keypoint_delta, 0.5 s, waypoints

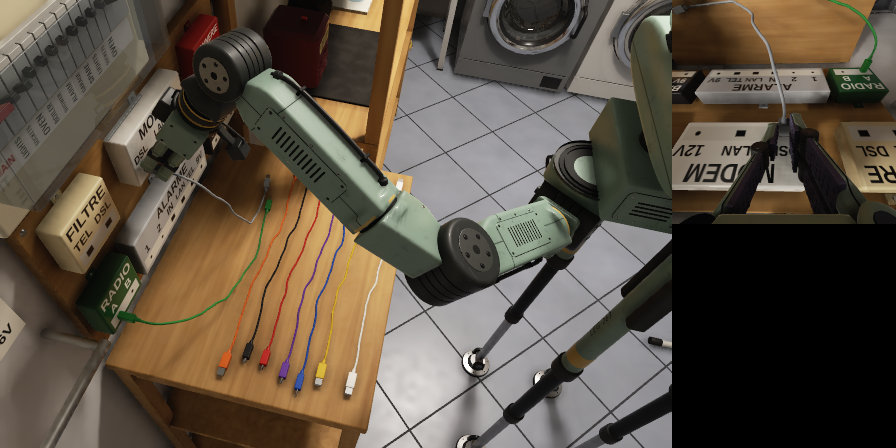R -233 552 532, -54 83 15, -25 1 -97, 14. Base. Camera 873, 5 79 61, 100 -6 0

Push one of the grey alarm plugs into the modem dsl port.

R490504502493498487500497513 B500500500
